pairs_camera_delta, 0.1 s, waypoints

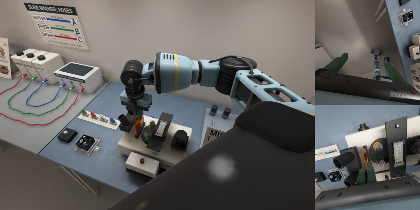R -80 50 613, 0 73 69, 94 23 -25, 3. L -444 169 180, 0 72 70, 85 -37 38, 110. Base. Head -32 44. Camera 652, 0 -72 -69

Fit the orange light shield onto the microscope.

R: position x=+0 y=+5 z=+5 rotation rx=+0.8 ry=-0.4 rz=-0.4 grip=-3 | L: position x=+0 y=+0 z=+0 | base forward=+0 left=+0 turn_left=+0.0 | head pan=-0.1 tilt=+0.1
